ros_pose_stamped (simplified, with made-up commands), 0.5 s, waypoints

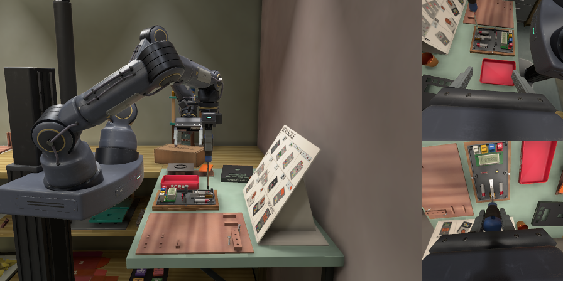R 417 110 198, 0 0 -100, -20 98 0, 33. L 296 317 159, 15 -69 -71, -98 -20 0, 90. Base. Camera 616 -1023 443, -16 97 -19, 99 17 1
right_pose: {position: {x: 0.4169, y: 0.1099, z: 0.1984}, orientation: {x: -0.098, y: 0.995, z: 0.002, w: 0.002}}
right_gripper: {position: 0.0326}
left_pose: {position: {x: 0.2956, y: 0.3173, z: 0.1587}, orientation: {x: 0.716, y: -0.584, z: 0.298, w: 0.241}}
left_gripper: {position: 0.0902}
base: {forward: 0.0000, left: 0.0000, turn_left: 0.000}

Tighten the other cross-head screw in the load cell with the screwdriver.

right_pose: {position: {x: 0.4134, y: 0.1091, z: 0.1979}, orientation: {x: -0.486, y: 0.874, z: 0.001, w: 0.003}}
right_gripper: {position: 0.0000}
left_pose: {position: {x: 0.2957, y: 0.3172, z: 0.1588}, orientation: {x: 0.716, y: -0.584, z: 0.298, w: 0.241}}
base: {forward: -0.0001, left: 0.0000, turn_left: 0.000}
